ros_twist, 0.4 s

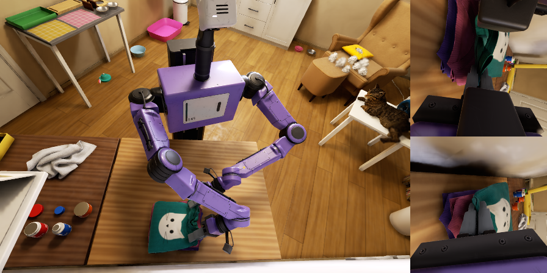R 565 -178 61, 4 -85 -52, -15 -52 84, 8. L 445 -143 61, 18 -85 -49, -16 -51 84, 8. Base. Camera 627 -230 883, -51 25 -82, 32 94 10

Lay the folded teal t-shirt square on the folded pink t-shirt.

right_twist: {linear: {x: 0.000, y: 0.000, z: 0.003}, angular: {x: -0.01, y: 0.00, z: 0.00}}
right_gripper: {position: 0.028}
left_twist: {linear: {x: -0.001, y: -0.001, z: 0.011}, angular: {x: -0.02, y: 0.00, z: -0.01}}
left_gripper: {position: 0.028}
cmd_vel: {linear: {x: 0.000, y: 0.000}, angular: {z: 0.000}}
